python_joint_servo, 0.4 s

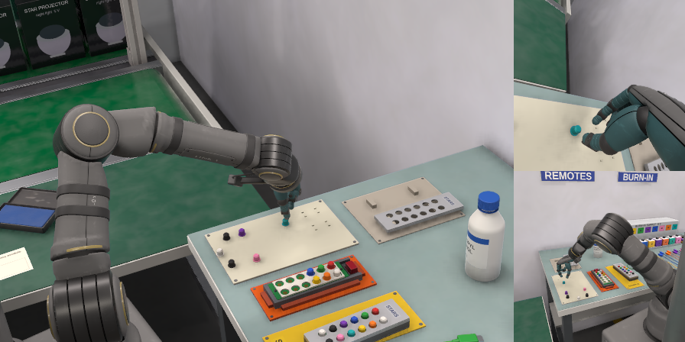R joints 111 -46 109 107 91 53 -83, 517 170 38, 1 1 -100, 77 64 2, 8, tips 13 25 105, 13 54 106, 5 37 62. Torso joints 494. Base. Camera -159 -921 965, 41 73 -55, 84 -53 -8
arm.servo_j([1.942, -0.795, 1.895, 1.864, 1.584, 0.923, -1.457])
arm.gripper.move(0.008)
arm.move_thumb(0.013, 0.025, 0.105)
arm.move_index(0.013, 0.054, 0.106)
arm.move_middle(0.005, 0.037, 0.062)
torso.move(0.494)
base.move(0.000, 0.000, 0.000)

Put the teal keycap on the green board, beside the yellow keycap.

arm.servo_j([1.938, -0.818, 1.940, 1.898, 1.651, 0.887, -1.509])
arm.move_middle(0.005, 0.037, 0.061)
